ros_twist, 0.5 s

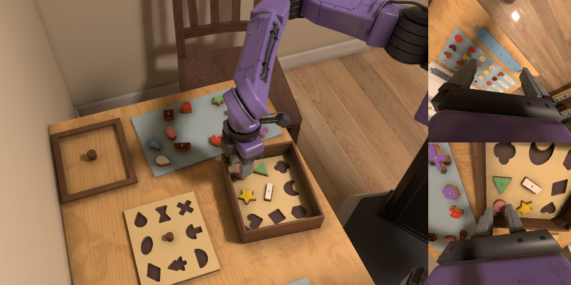R 422 -433 853, 0 0 -100, 44 90 0, 32. L 581 4 1028, 0 0 -100, 0 100 0, 94. Base. Camera 921 -141 1694, -49 -36 -80, -59 80 0

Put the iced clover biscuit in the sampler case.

right_twist: {linear: {x: -0.060, y: -0.052, z: 0.053}, angular: {x: -0.01, y: 0.00, z: 0.09}}
right_gripper: {position: 0.032}
left_twist: {linear: {x: 0.000, y: 0.000, z: 0.000}, angular: {x: 0.00, y: 0.00, z: 0.00}}
left_gripper: {position: 0.094}
cmd_vel: {linear: {x: 0.000, y: 0.000}, angular: {z: 0.000}}
